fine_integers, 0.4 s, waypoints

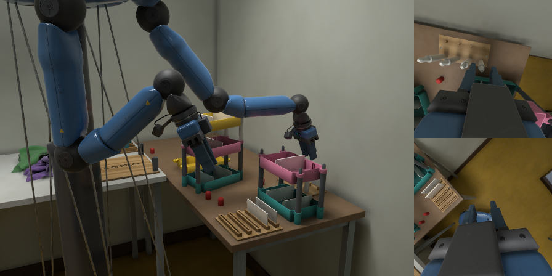R 420 -124 324, 42 12 -90, 26 -97 0, 34. L 596 524 171, 22 22 -95, 72 -69 0, 34. Base. Camera 746 -944 636, -36 89 -27, 93 37 -1
42034,-12424,32354,-29779,-3921,-6849,3410,59574,52421,17138,-27496,-11719,-4404,3403,0,0,0

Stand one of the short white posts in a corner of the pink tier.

42018,-12418,32362,-29779,-3921,-6852,3410,59517,52275,13030,-27560,-11611,-4387,3403,-5,-9,0
